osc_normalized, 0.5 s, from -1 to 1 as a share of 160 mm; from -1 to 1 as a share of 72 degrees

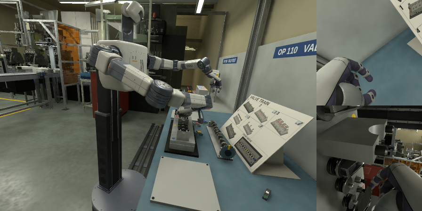R 396 168 950, -25 74 -62, -95 -32 0, 34, tips 17 13 124, 15 79 125, 7 45 63, -10 43 56, -22 42 51. L 545 420 1103, 0 0 -100, -95 -30 0, 0, tips 16 -48 121, 21 -80 125, 6 -43 74, -10 -40 66, -22 -39 59. Base. Camera 638 -746 1270, -41 87 -28, 89 45 7

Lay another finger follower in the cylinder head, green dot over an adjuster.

[0.001, 0.001, -0.010, 0.000, 0.000, 0.000, 0.61, -0.002, -0.013, -0.001, -0.006, 0.018, 0.007, 0.000, 0.000, 0.000, 0.000, 0.000, 0.000, 0.000, 0.000, 0.000, 0.000, 0.000, 0.000, 0.000, 0.000, 0.000, 1.00, 0.000, 0.000, 0.000, 0.000, 0.000, 0.000, 0.000, 0.000, 0.000, 0.000, 0.000, 0.000, 0.000, 0.000, 0.000, 0.000, 0.000, 0.000]
